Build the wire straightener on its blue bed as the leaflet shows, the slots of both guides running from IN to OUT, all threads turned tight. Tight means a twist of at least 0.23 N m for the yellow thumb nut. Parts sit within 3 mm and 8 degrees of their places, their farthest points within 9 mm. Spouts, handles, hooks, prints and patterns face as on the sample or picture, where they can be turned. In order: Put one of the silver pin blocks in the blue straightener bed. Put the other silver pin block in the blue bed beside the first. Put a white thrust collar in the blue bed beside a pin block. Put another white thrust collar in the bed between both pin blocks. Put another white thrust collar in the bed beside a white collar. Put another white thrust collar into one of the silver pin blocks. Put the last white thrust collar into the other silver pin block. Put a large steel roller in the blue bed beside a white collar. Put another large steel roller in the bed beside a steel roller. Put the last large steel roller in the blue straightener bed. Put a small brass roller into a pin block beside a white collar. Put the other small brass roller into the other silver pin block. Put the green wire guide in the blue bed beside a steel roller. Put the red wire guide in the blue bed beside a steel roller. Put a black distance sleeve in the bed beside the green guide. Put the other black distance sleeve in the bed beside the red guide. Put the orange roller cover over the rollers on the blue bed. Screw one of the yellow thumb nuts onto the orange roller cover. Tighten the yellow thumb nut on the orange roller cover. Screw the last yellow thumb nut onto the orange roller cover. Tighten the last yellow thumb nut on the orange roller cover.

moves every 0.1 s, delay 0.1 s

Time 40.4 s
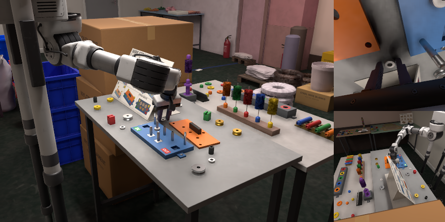C522 R496635558485594531410500456022e490555453

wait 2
R500499499
R500491498
R500481494
R501475482
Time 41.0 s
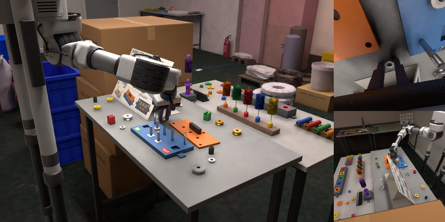C522 R496632557485594531410500456022e489552451

R502475468
R502479458
R502485452
R503488450
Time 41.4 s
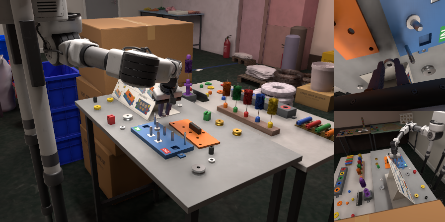C522 R497622543485594531410500457022e477545438

R503489450e460492466
R503491453
R503494458
R502499469
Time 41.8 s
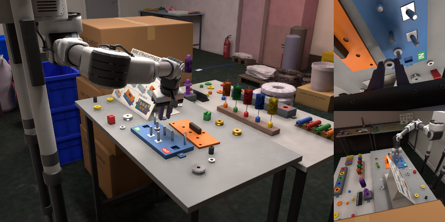C522 R498618523485594531410500457022e461542426

R502503481
R501503492
hold
R500500500
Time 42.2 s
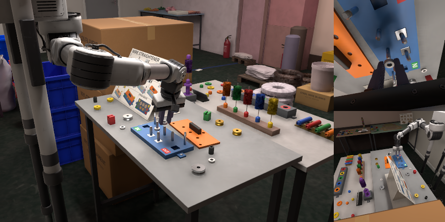C522 R498618515485594531410500456022e457542423

hold
R500501500
R500505500
R500509500
R500510501
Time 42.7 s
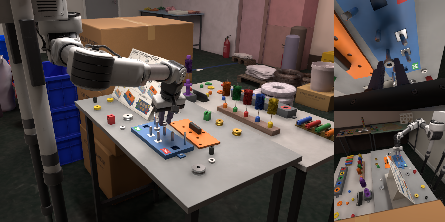C522 R498620515485594531410500456022e458543424

R501511500
R501515500
R500518500
R500517500
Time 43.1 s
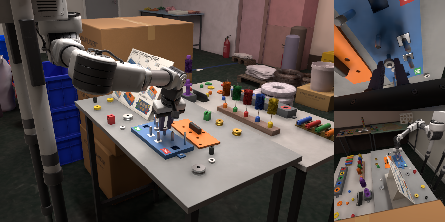C522 R499627516485594531410500456022e459546424

R500514500e500511500
R500508500
R500503500
R500501500
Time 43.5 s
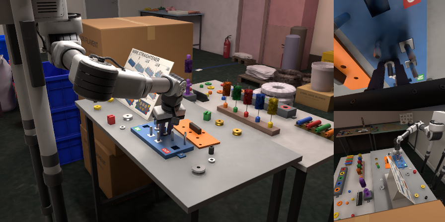C522 R499630515485594531410500456022e459549424

hold
R500501500500500500510
R500501500500500500508
hold
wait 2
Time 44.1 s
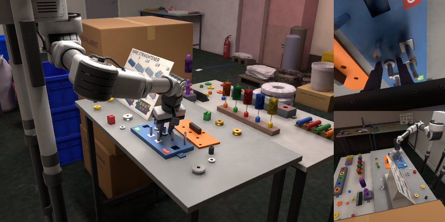C522 R499631515485594531410500456030e459549424

hold
R499498500
R500490500
R501480499500499500500
R507472493499498499500
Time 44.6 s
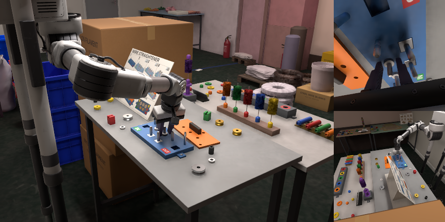C522 R499628515485594531410500456030e458546424

R514471485497496497500
R525481474495493495500
R534493466494491494509
R538501462493490494500
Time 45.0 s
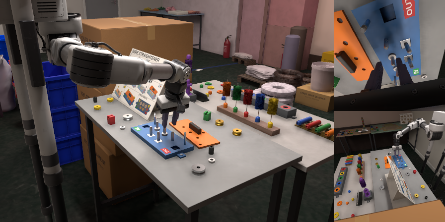C522 R506618507488596525414502450030e457539424

R538503461492490494500
R538504461492490494500e505497503
R538504462492490494500e508499505
R538505462492490494500e507499504
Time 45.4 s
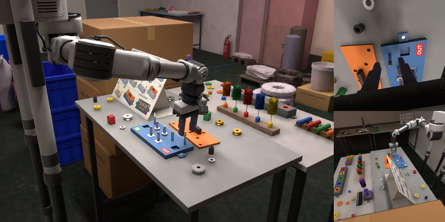C522 R522619491493599513422503437039e460537425

R537506463492490495500
R531514469493492496500
R523522477495494497500
R513523487497496498500
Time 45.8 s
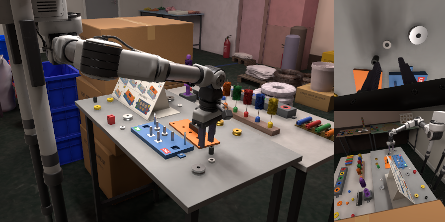C522 R536624476498600502432500427039e464539428

R505519495
R502510499499500499500
hold
hold
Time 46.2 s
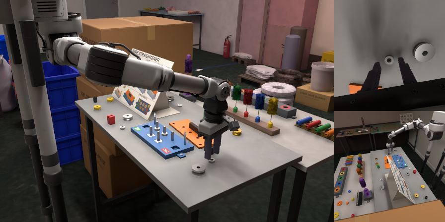C522 R539630474499600500433500426039e465542428

hold
R500505500
R500509500
R500512500
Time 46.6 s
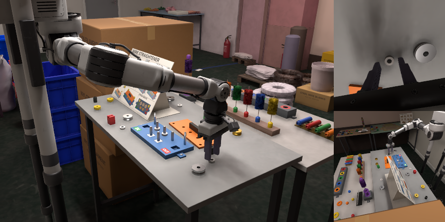C522 R539632474499600500433500426039e466543428

R500510500500500500490
R500507500
R500504500
hold
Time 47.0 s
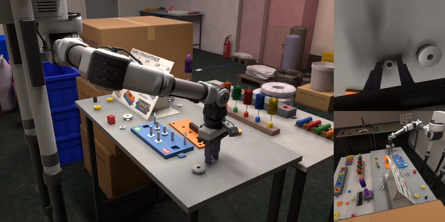C522 R539635474499600500433500426029e466544429

R500501500
R500500500500500500471
hold
hold
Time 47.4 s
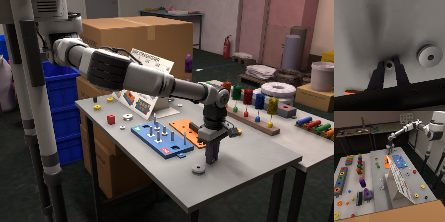C522 R539636474499600500433500426022e466544429

hold
R500499500
R499491501
R497481502
R491472507
R484468514
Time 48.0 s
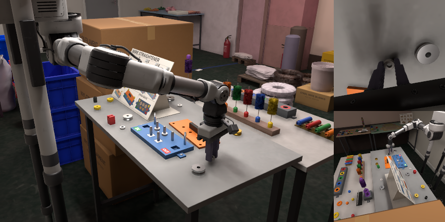C522 R538630475500600500433500426022e465540428

R476472522
R469478528
R465483531e493490497
R464485532e495490499
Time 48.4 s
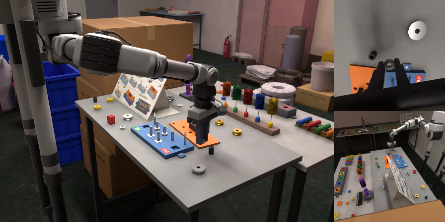C522 R527619485500600500433500426022e461533426

R464488533e498491500
R464490532
R468498529
R473507525
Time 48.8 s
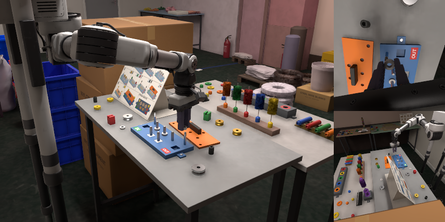C522 R512614498500600500433500426022e461529427

R483513516
R493514507
R498509502
hold
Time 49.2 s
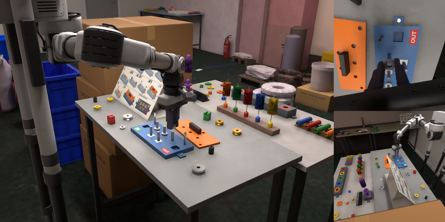C522 R506619504499600500433500426022e464532428

hold
hold
R500505499500499500500
R500510500
R500512500
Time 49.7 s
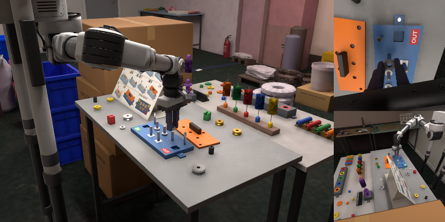C522 R506621504499600500434500425022e464533428

R500511500
R500514500
R500518500
R500518500
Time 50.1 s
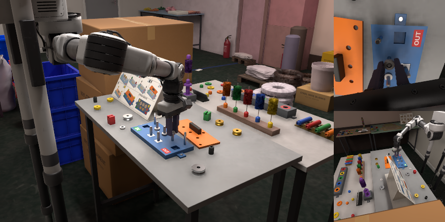C522 R506626504500600500434500425022e465536429

R500515500
R500508500
R500503500
hold
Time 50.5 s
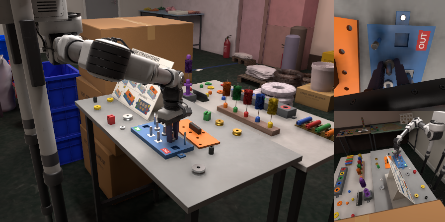C522 R506631504500600500434500425022e466538429

hold
R500501500500500500510
R500501500500500500508
hold
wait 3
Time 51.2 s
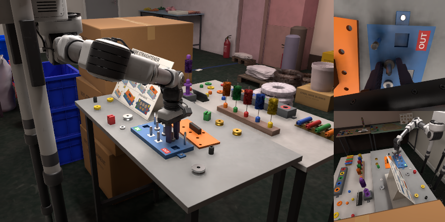C522 R506631504500600500434500425030e466539429

R500495500
R500485500
R500473503500499500500
R501465509500498500500
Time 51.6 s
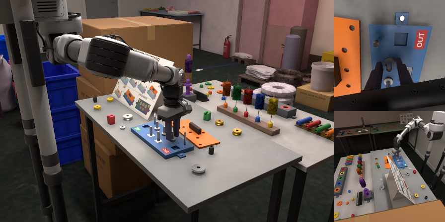C522 R506625505500600500434500425030e465535429

R504468520500495501500
R507479535500490502500
R510491546499487503509
R511498552500486504500
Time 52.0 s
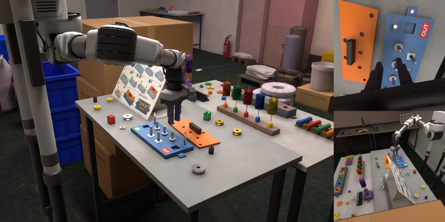C522 R509616518497600499444498417030e475531437

R511501553500486504500
R511502552500486503500
R510502552500486503500e532514544
R511502552501486503500e528515545
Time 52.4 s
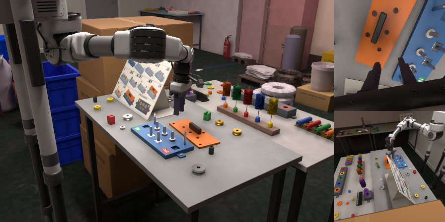C522 R514616540492600498463495407039e492535456

R511502552501487503500
R511502552501487503500
R509502553502486503500
R507502553502486503500
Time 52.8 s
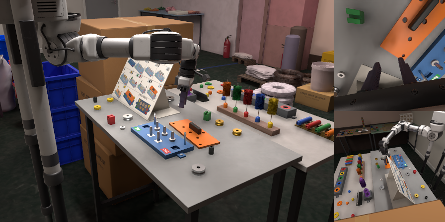C522 R518617562487599497482495402039e502540477

R504503552502486503500
R499504553502486503500
R496505553502486503500
R493505552502487503500
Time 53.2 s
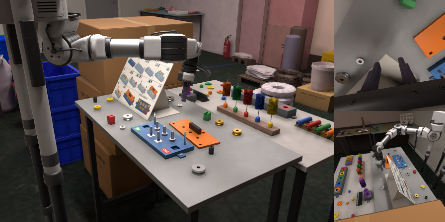C522 R518619584483598496503497400039e506544499

R493511547502488503500
R494519539502490502500
R496524526501493502500
R498522513
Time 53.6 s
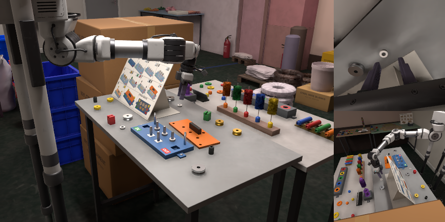C522 R516626601479598495518499402039e505551517

R500515504
hold
hold
hold
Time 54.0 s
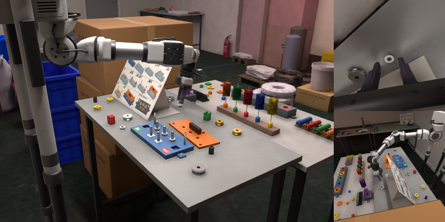C522 R516630602479598495518499402039e504553518

hold
R500505499
R500510499
R500512499
R500510500500500500490
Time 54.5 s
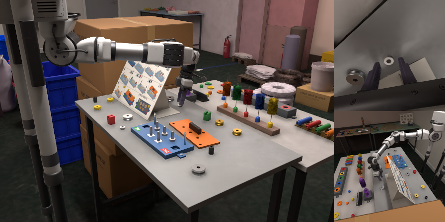C522 R516633602479598495518499402039e504554518

R500507500
R500504500
R500502500
hold
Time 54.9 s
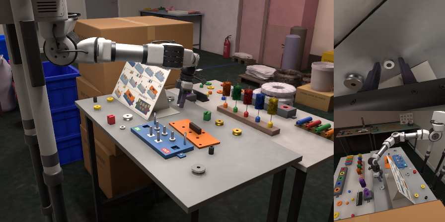C522 R516635602479598495518499402029e504555519

R500500500500500500471
hold
hold
hold
R500498499
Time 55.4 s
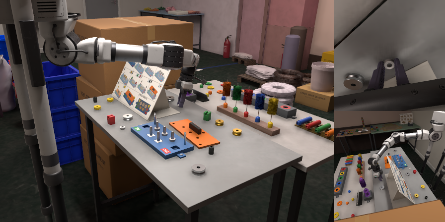C522 R516635602479598495518499402022e504555519

R500490497
R500481493
R501476480
R503475465
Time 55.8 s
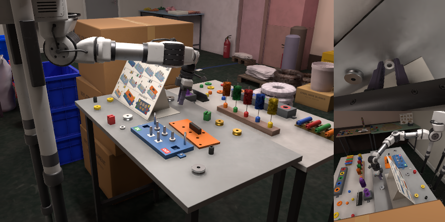C522 R516629598479598495518499402022e505551514

R504481454500500500500
R504487449
R504491446e498493449
R504491446e494496448
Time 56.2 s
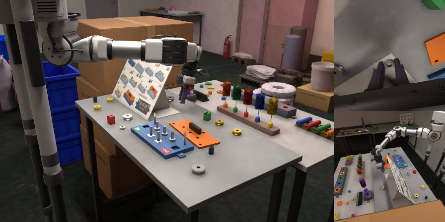C522 R517622577480598496518500402022e505546493

R504491446e492494450
R502491447500498500500
R493494447500494500500
R483495450500489500500
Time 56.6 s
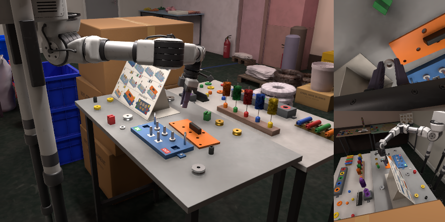C522 R517618554480598496522500402022e500543472

R475496455499485500500
R470497460499483500500
R468499462500482500500
R467499463500482500500
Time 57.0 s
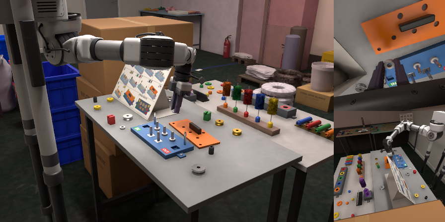C522 R505617537482598491544500410022e492539456

R468499464499482500500
R468499465499482501500
R470501466499483501500e477496472
R473502469500485501500
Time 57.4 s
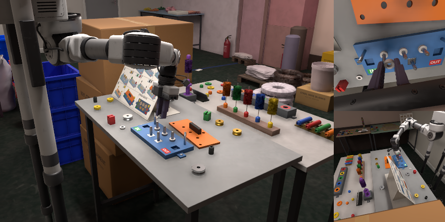C522 R492617522485598486566500425022e482536443

R480504478500489501500
R488506486499493501500
R495505494
R499502498500499500500
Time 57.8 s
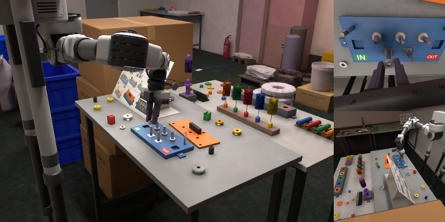C522 R486619515486598484574500433022e477536438

R500500500
hold
R500501501
R500505500
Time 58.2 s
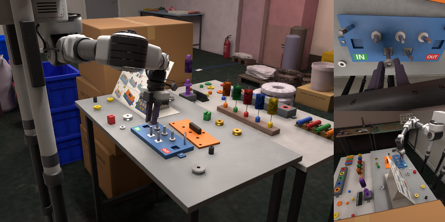C522 R486619515486598484574500433022e477536438

R500509500500499500500
R500511500
R500511501
R500514500
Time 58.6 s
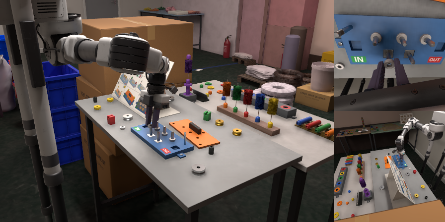C522 R485623515486598484575500434022e478538438

R500518500
R500518500
R500514500
R500508500
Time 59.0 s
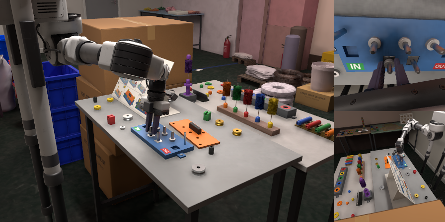C522 R485630515486598484575500434022e479542439

hold
hold
R500501500500500500510
R500501500500500500509
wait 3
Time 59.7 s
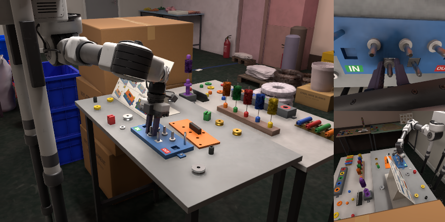C522 R485631515486598484575500434027e479542439

hold
R500495500
R500486500
R498475501
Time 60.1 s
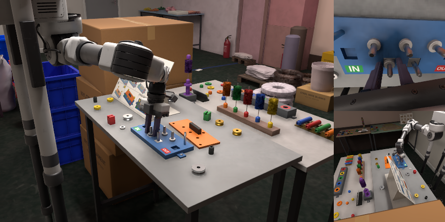C522 R485629515486598484575500434031e479540439

R494467504499499500500
R486470510498496501500e506486508
R474481519497493502500e518495521
R465494526496492503508e528503532
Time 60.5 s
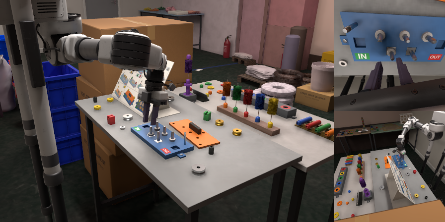C522 R481617518486597482577499437031e482535443

R461503529496491503500e533508542
R460508529496491503500e533514549
R461509528496491503500e531517554
R465514525496492503500
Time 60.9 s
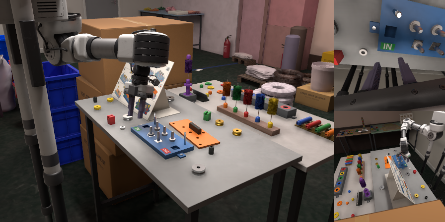C522 R465619530485595474585499447039e496540462

R472520520497494503500
R482523514498496502500
R491520507
R497513502
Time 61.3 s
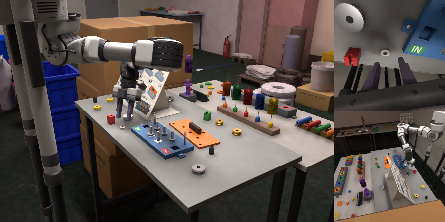C522 R455627538485594469589500455039e502547477

R500506500
hold
hold
hold
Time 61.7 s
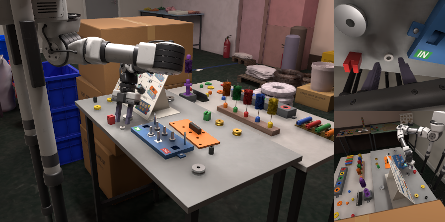C522 R454629538485594469589500455039e502548477

R500504500
R500509500
R500511500
R500510501500500500490
R501507501
